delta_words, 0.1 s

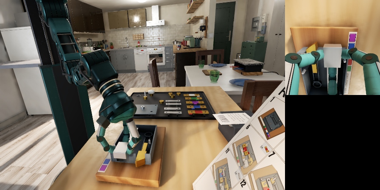R -76 283 387, 1 100 -4, -76 3 65, 33, tips 0 -26 150, 23 13 150, -18 11 150. Base. Camera 1154, -2 33 95, 100 7 0

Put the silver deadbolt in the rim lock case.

R down 26 tipaway 2 tipleft 1 close 13t500499500i500500501m500500501 B500500500
